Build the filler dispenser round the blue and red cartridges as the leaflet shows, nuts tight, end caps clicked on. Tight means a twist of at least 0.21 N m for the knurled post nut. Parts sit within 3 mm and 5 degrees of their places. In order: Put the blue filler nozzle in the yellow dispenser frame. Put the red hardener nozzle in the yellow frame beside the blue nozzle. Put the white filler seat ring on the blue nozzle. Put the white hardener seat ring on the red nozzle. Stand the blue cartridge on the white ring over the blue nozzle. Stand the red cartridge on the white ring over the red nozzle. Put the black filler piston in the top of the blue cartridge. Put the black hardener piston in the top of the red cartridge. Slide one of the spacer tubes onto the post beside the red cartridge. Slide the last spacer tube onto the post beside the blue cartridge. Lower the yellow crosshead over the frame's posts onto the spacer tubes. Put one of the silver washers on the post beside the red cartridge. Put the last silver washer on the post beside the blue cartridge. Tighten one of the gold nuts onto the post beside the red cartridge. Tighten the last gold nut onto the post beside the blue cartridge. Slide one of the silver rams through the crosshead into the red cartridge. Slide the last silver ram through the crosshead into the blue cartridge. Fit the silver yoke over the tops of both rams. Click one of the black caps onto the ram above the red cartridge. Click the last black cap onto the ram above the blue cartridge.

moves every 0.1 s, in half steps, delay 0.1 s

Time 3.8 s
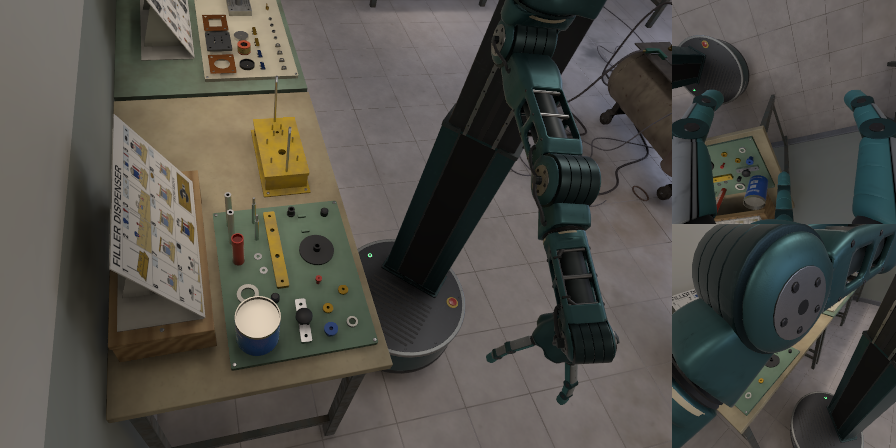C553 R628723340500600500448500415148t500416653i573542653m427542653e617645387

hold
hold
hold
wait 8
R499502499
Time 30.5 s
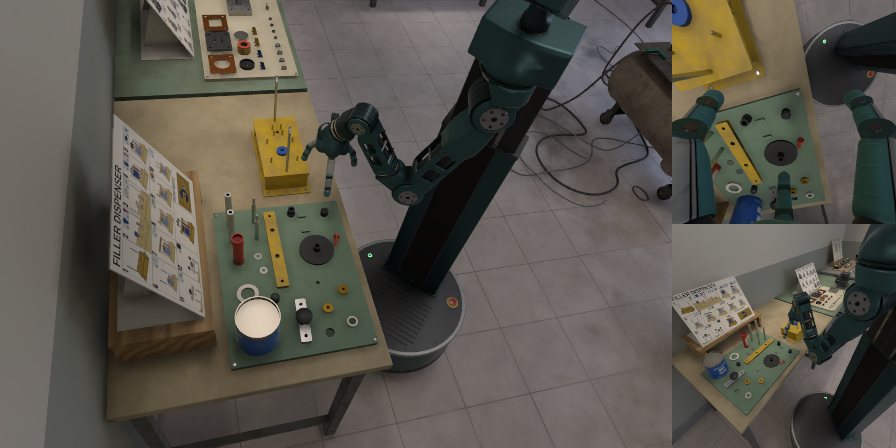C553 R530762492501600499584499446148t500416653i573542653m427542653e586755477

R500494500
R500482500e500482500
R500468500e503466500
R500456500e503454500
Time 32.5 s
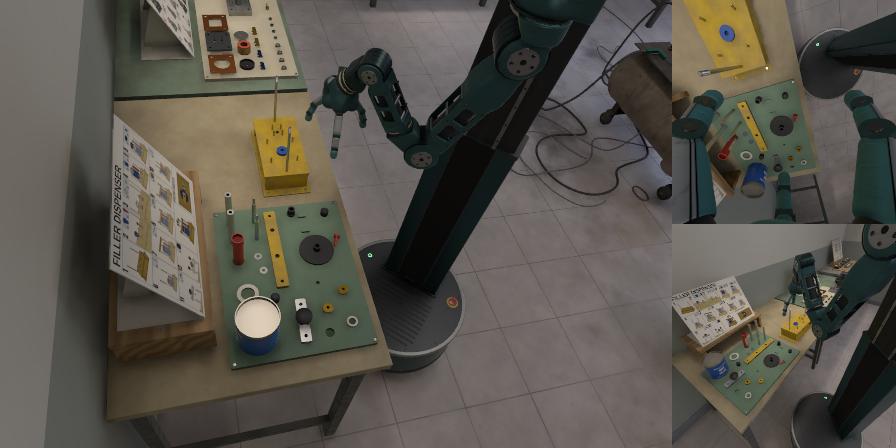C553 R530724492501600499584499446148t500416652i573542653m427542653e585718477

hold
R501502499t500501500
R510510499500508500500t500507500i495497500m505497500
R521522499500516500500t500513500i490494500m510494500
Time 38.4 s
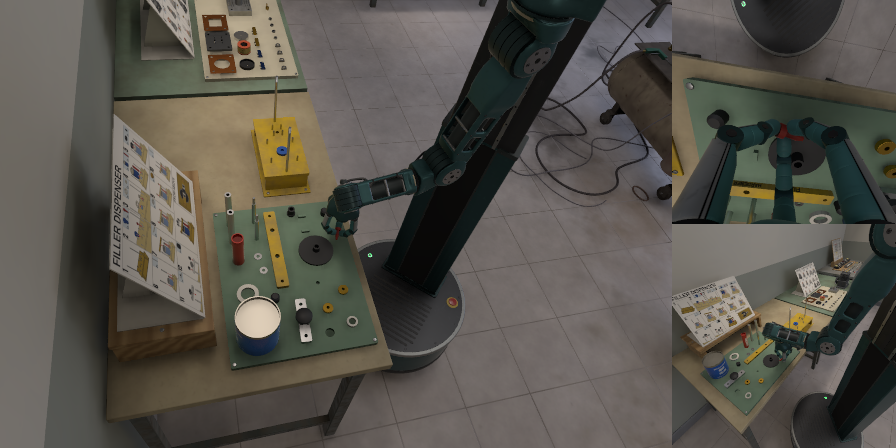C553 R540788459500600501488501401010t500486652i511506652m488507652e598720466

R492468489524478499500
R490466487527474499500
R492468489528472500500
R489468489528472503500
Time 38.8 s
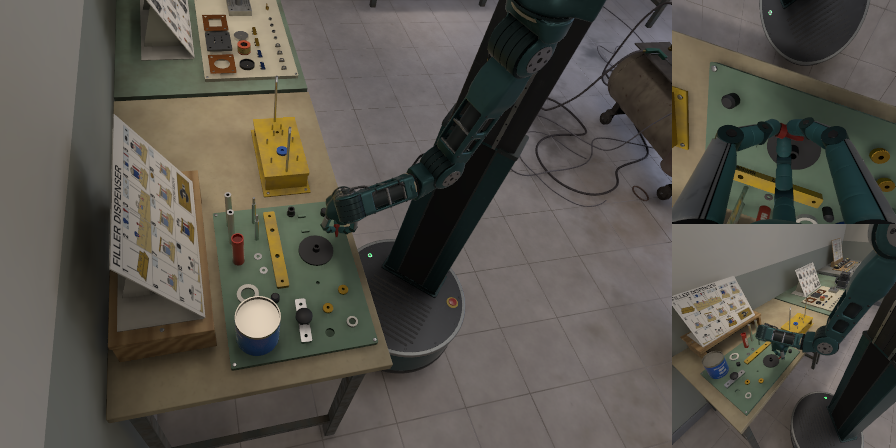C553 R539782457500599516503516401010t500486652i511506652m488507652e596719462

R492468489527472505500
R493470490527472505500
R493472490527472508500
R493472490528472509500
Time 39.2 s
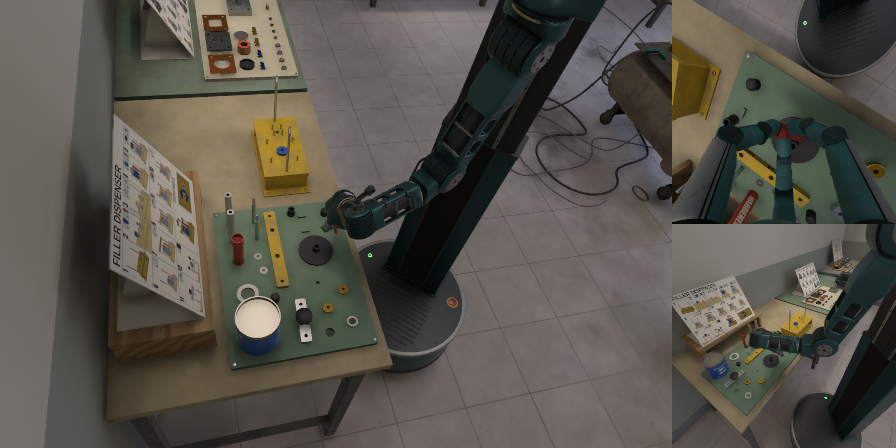C553 R536776455492594534522535409010t500486652i511506652m488507652e597719459

R493472490527472510500
R494472491525474512500
R494472491525474512500
R494472491524472513500
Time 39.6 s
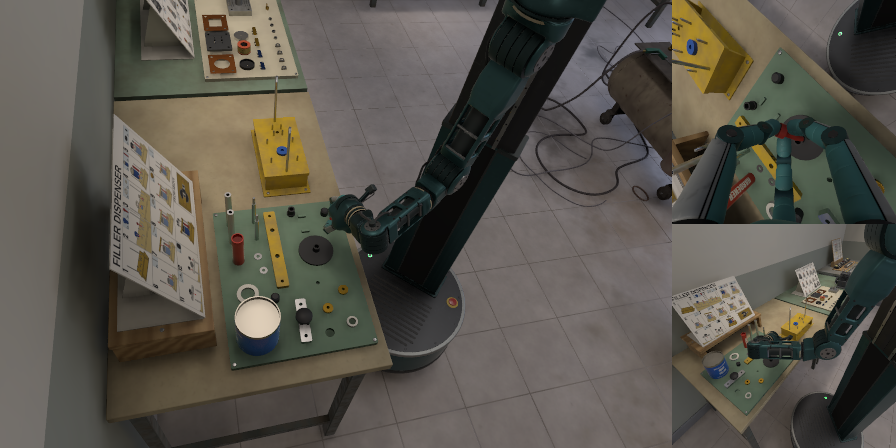C553 R535770454477584549535554423010t500486652i511506652m488507652e600719458

R494474491524472513500
R494474491524472516500
R493474493522474517500
R494474494521474519500
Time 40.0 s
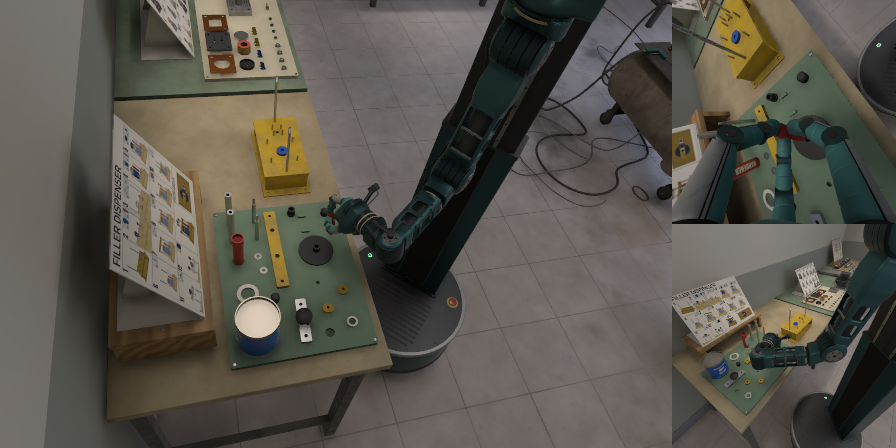C553 R533763452460572556543569442010t500486652i511506652m488507652e604720460

R493472493521472519500
R494472491519472520500
R494472491518472522500
R494472494518472522500
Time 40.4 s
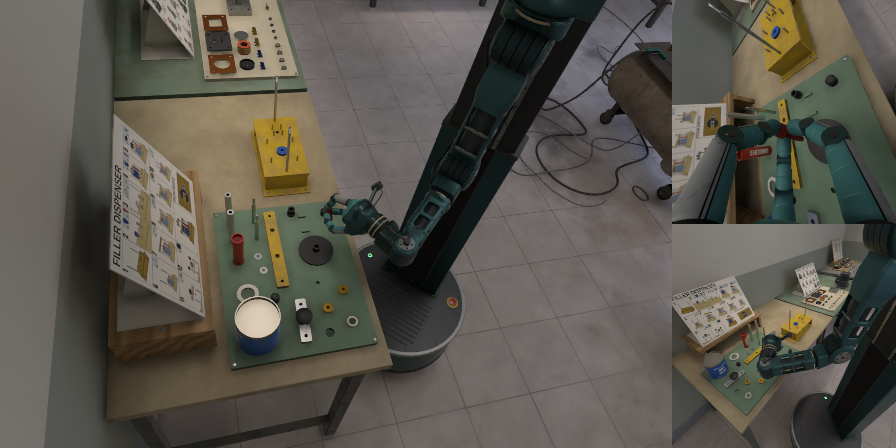C553 R531757450440557556542582461010t500486652i511506652m488507652e609721464

R492470494517472523500
R492470494515474524500
R493470493515474524500
R493470493514474526500
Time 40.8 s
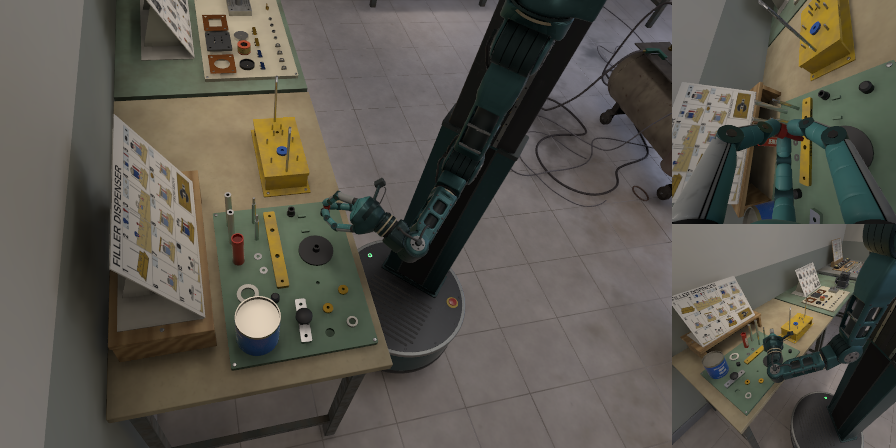C553 R529751449422540548534592479010t500486652i511506652m488507652e613722470

R490468493511474523500
R493474496510480519500
R494482497505486514500
R499492499
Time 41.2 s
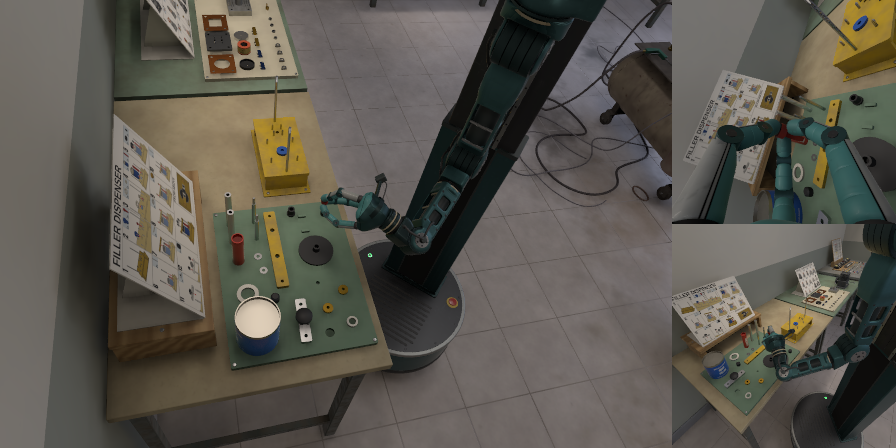C553 R527744447410523537522597492010t500486652i511506652m488507652e616722475

hold
R499498499500498500500
hold
hold
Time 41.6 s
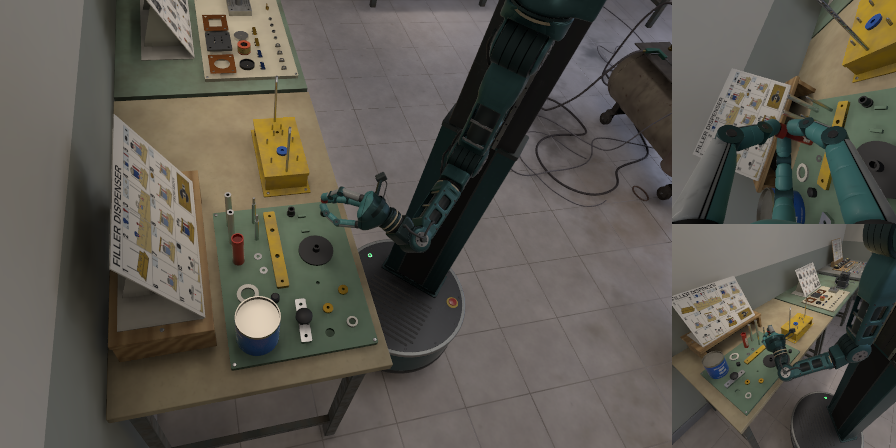C553 R527743447408520534519598493010t500486652i511506652m488507652e617722476

R501502501
R501508501e499508499
R500518500e499518499
R500530500e499532499
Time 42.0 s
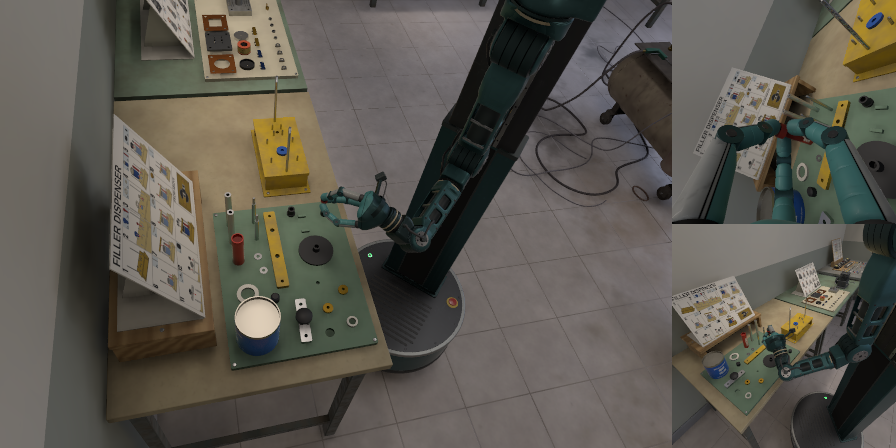C553 R527743447408520533519598493010t500486652i511506652m488507652e617722476

R500542500e497540497
R500554500e497544494
R500550500e496544496
R500546500e499544499
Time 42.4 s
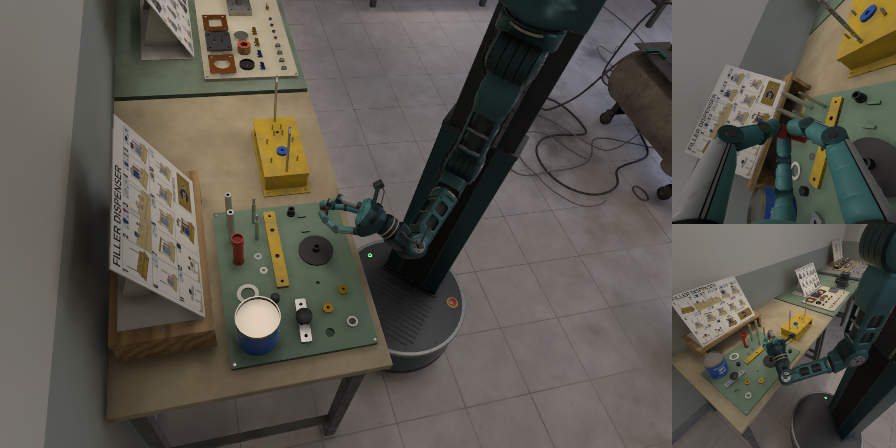C553 R527752447408520533519598493010t500486652i511506652m488507652e617729476

R500542500e499544499
R500544500e499544499
R500542500e499544499
R500540500e500544500
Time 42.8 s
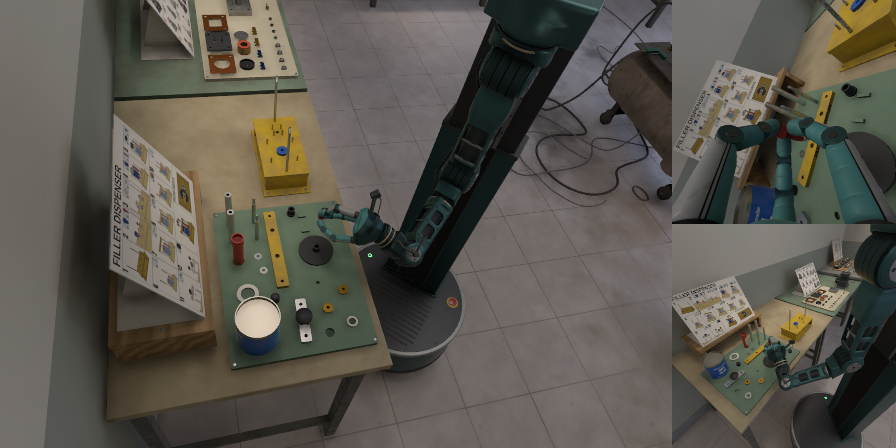C553 R527761447408520533519598493010t500486652i511506652m488507652e617738475

R500540500e500544500
R500544500i495496497m505496497e499544499
R500542500e499544499
R500542500e499544499
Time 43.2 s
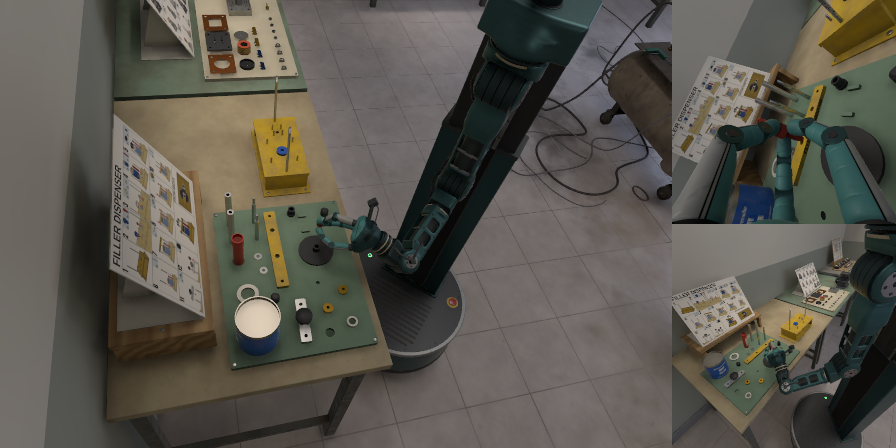C553 R527770447408520533519598493010t500486652i511506652m488507652e617747475

R500542500i495496497m505496497e500544500
R500542500i495496497m505496497e500544500
R500534500i495496497m505496497e501544501
R500522500i495496497m505496497e503536503
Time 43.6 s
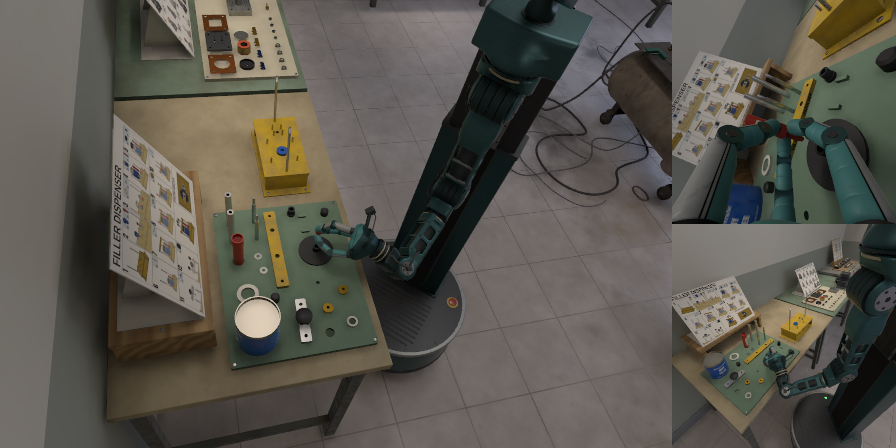C553 R527779447408520533519598493010t500486652i511506652m488507652e617756475

R500510500i495496497m505496497
Ri495495497m505496497
Ri495495497m505496497
Ri495495497m505496497
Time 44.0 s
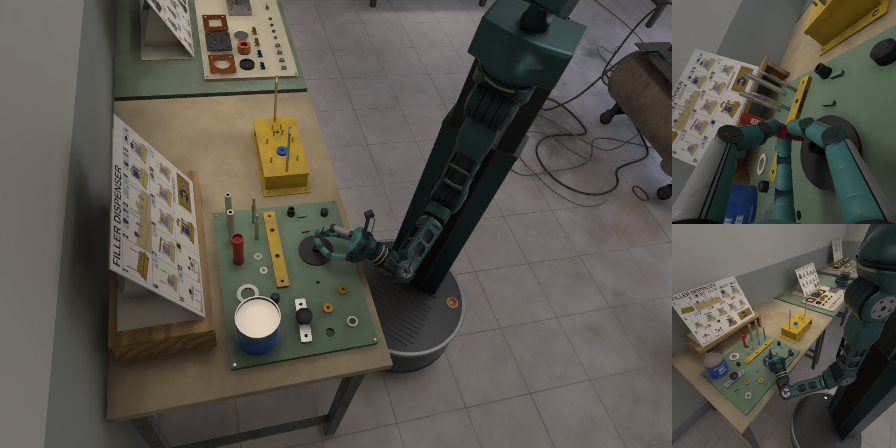C553 R527781447408520533519598493010t500486652i511506652m488507652e617760476

Ri495495497m505496497
R500502500i495495497m505496497
R501510499i495495497m505496497
R500516497501502501500i495495497m505496497
R500520497i495495497m505496497
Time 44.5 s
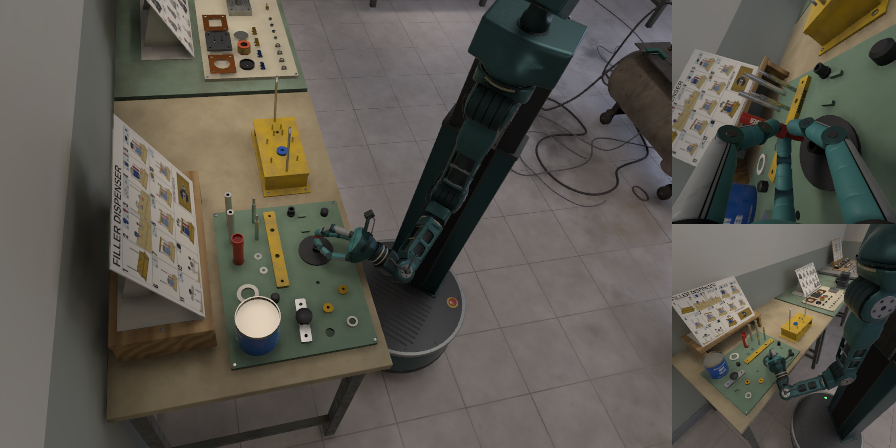C553 R527782447408520533519598493010t500486652i511506652m488507652e617760476

R500520497500500503500i495495497m505496497
R501520499i495495497m505496497
R501520499500500500500i495495497m505496497
R501520499i495495497m505496497
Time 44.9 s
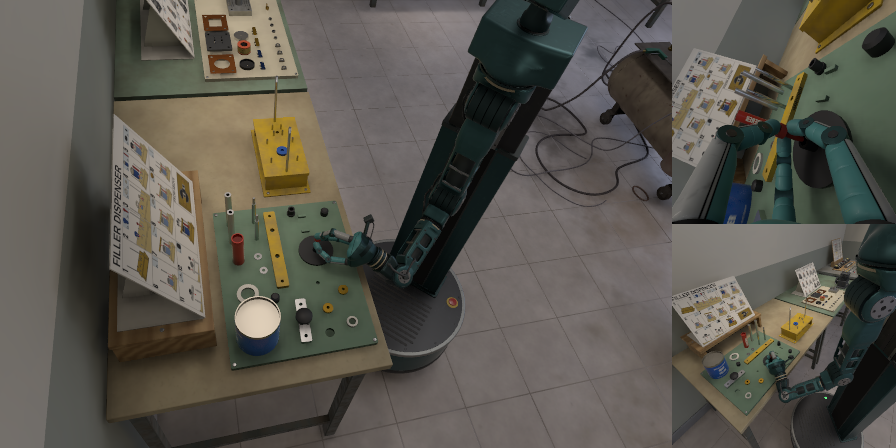C553 R527786446408518534517598494010t500486652i511506652m488507652e615760473

R500518500i495495497m504496497
R500510500i495495497m504496497
R500504500i495495497m505496498
Ri495495497m505496498
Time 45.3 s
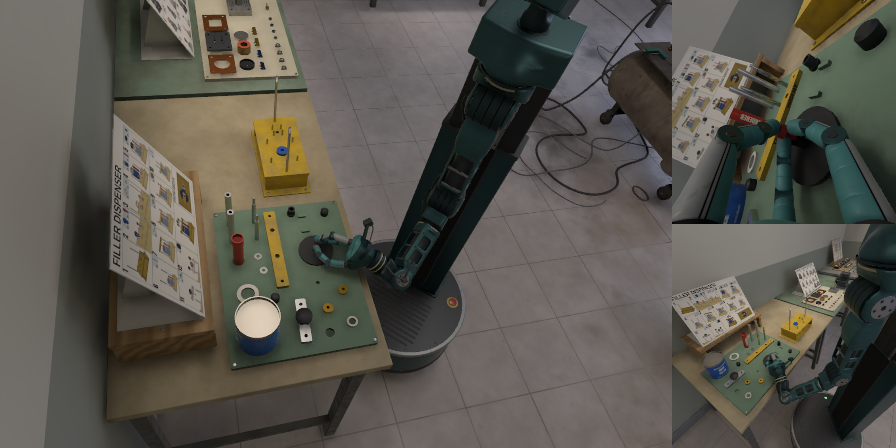C553 R527789446408518534517598494010t500486652i511506652m488507652e614760472

Ri495495497m505495498
Rt500503499i496497498m503497498
Rt500501499i499499499m501499499
R500498500t500499500i501500500m499500500
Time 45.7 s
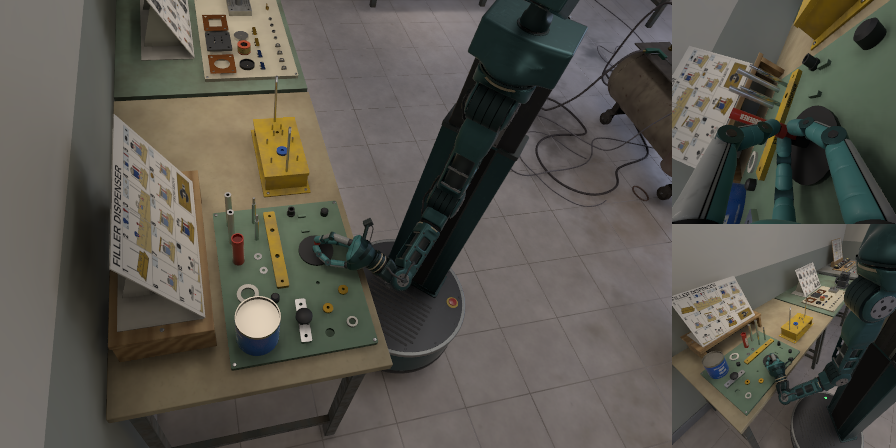C553 R527790446408518534517598494010t500486652i511506652m488507652e614760471

Rt500499500i501501500m499501500
R500498500t500498500i502501500m498501500
R503498500t500497500i502501500m498501500
R504496499t500494500i506504500m494503500
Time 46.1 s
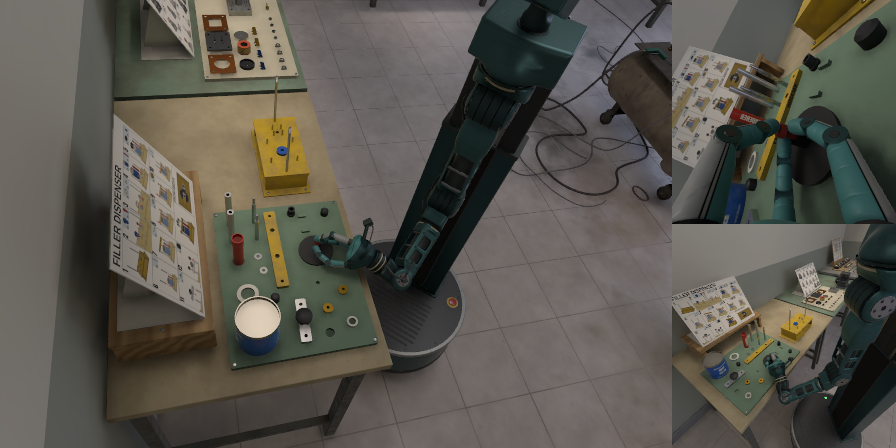C553 R527789446408519534517598494014t500484652i513507652m487508652e614760472

R504498499t500493500i507504500m493504500
hold
Rt500497500i504502500
hold
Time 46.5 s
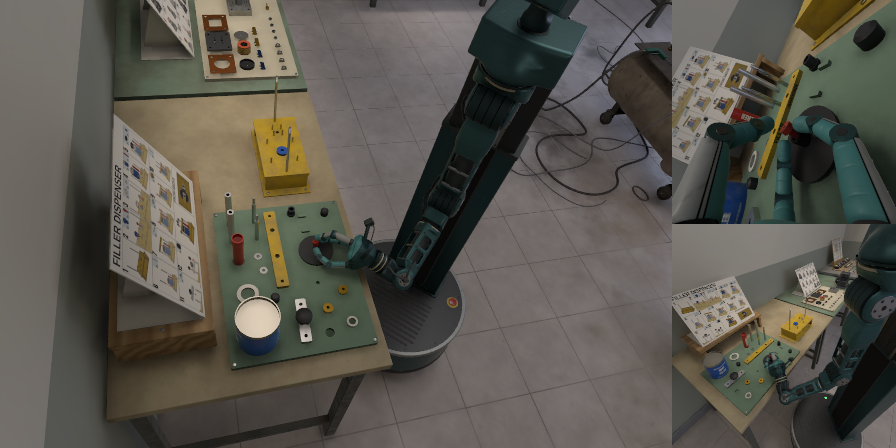C553 R528789446408519534517598494028t500477652i519511652m481511652e614760472

hold
hold
R509500497
R517500495
R521500493
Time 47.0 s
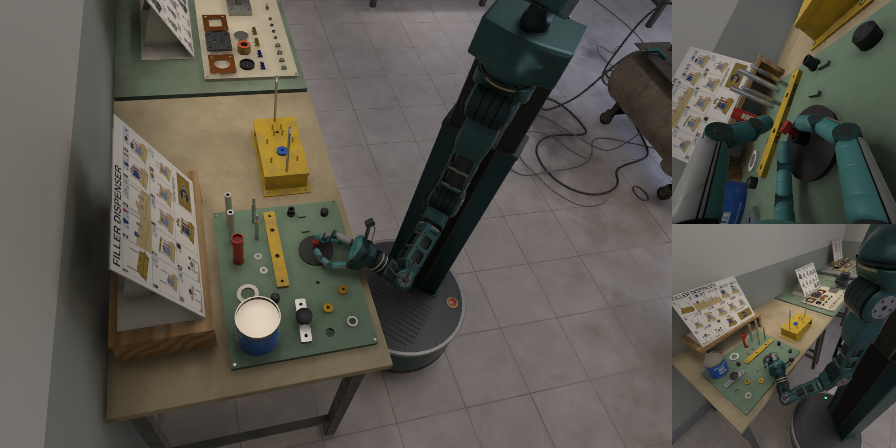C553 R529789446408518534517598494031t500476652i521512652m479512652e614760472

R521498493
R520496492
R520492492
R520486492
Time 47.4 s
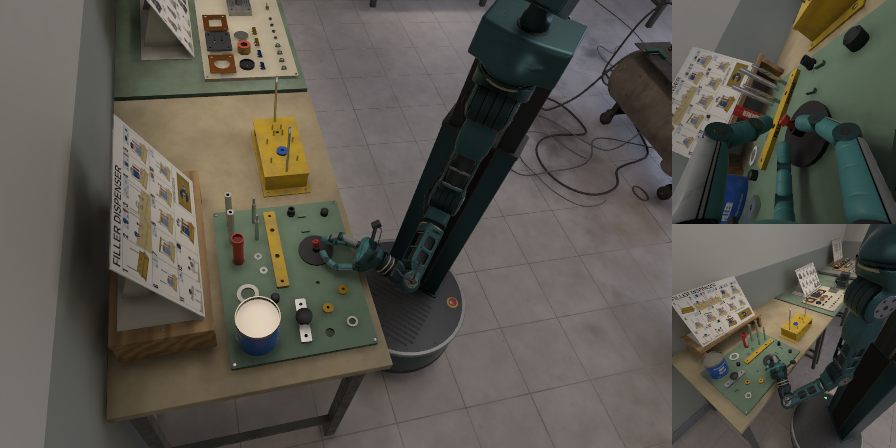C553 R533788444408518534517598494031t500476652i521512652m479512652e615760473

R517484495
R510490496
R504496499
hold
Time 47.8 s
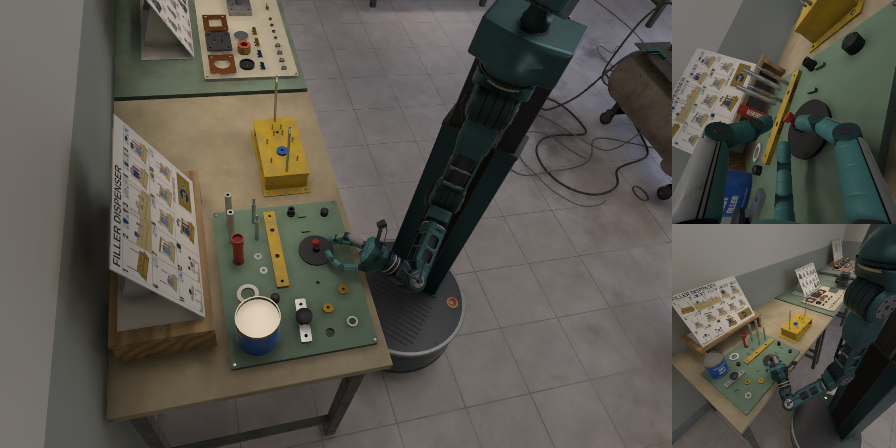C553 R536786443408519534517598494031t500476652i521512652m479512652e616760475

hold
R497486500499500496500
R496474501496500490500
R494474503495500486500
R494482503495500483500
